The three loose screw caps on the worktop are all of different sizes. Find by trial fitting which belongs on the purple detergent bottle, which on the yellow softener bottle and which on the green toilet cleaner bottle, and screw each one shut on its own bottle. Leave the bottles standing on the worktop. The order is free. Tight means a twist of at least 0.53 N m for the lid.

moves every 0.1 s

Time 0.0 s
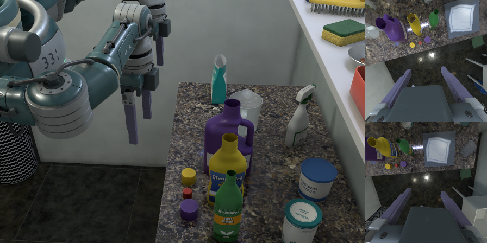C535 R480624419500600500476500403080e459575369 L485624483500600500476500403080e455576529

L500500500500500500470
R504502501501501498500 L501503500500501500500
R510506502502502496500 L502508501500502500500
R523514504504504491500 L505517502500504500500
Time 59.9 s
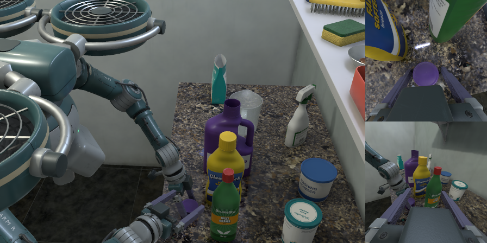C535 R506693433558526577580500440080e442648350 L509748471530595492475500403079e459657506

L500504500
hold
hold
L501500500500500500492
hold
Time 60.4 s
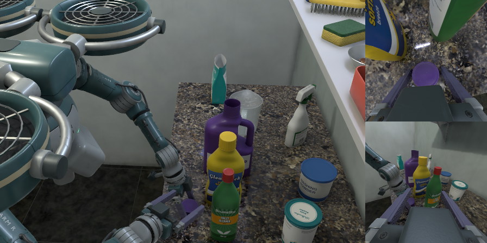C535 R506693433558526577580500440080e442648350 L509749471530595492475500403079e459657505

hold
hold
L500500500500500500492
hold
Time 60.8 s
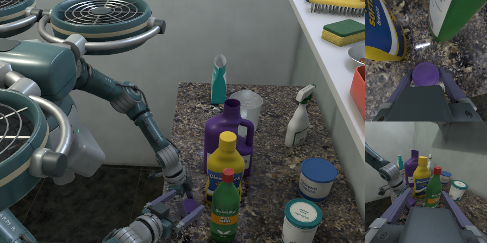C535 R506692433558526577580500440080e442648350 L509749471530595492475500403063e459657505

L500500500500500500492
hold
hold
hold
L500500500500500500492
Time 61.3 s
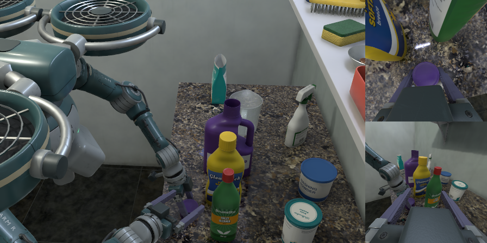C535 R506692433558526577580500440080e442648350 L509749471530595492475500403061e459657505

hold
hold
L500497500500499500500
L500494501500498500500
L500488501500496500500
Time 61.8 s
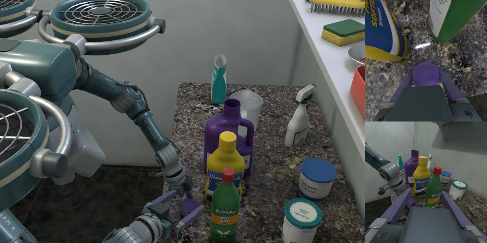C535 R506692433558526577580500440080e442648350 L509748471530595492477500403060e459657505

L500483501500494500500
L500475500500491500500
L500468501500489500500
L500461502501487500500e503484513
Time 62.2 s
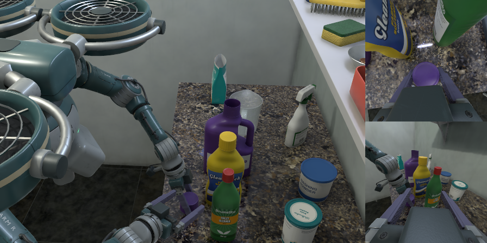C535 R506692433558526577580500440080e442648350 L509739471531595496487500401060e459654510

L501455503500485500500
L501450506500484500500
L502448511500484501500
L504446517500483500500
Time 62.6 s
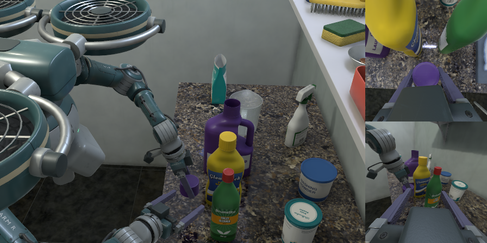C535 R506692433558526577580500440080e442648350 L510720473531595502508500400060e460646515

L506446522500483500500
L508447528500483500500
L512446533500483501500
L515446537500483501500
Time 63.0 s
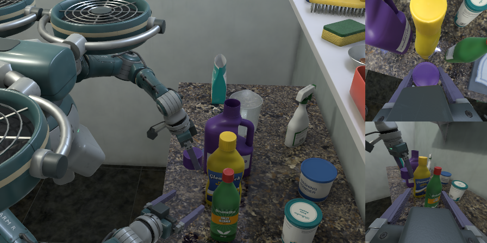C535 R506692433558526577580500440080e442648350 L513699484530595509530500405060e460637521

L518446539500483500500
L521449539501484500500
L524452540501484500500
L526459538500484500500
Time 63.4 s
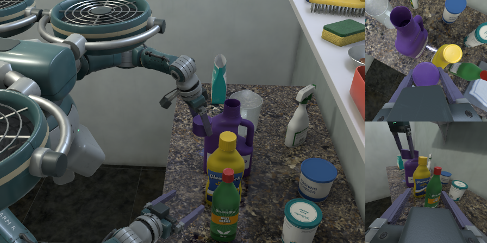C535 R506692433558526577580500440080e442648350 L521679499527595515550500413060e461630523

L528465539500483500500
L531471539501483500500
L533477537501484499500
L531486533501486499500
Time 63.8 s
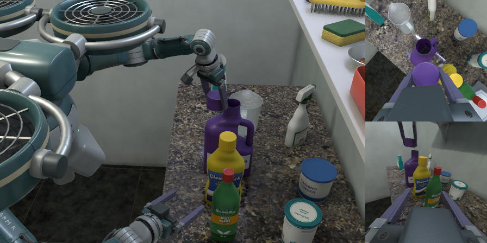C535 R506693433558526577580500440080e442648350 L532667513522595520568500427060e468626517

L529492529501487499500
L525496524502490499500
L522499519502492499500
L516500514502495499500
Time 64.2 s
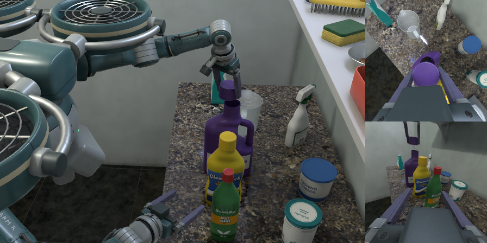C535 R506693433558526577580500440080e442648350 L541665523519595523578500437060e476621507

L510500509502497499500
L505500505
L503501502501499500500
hold
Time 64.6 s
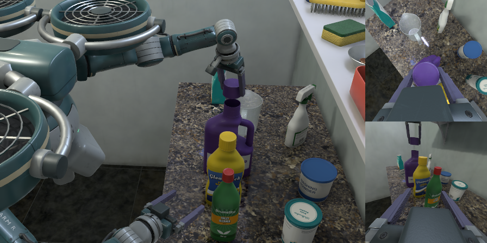C535 R506693433558526577580500440080e442648350 L544665525519595525580500440060e479618502

L500500500500500500500
hold
L500500500
L501501500500500499500
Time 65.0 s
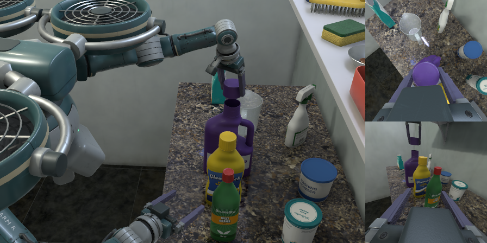C535 R506692433558526577580500440080e442648350 L544665525519595525580500440060e479618502

L501503500501500497500
L500507500502500494500
L499511500503500491500
L498513500504500490500e479517529
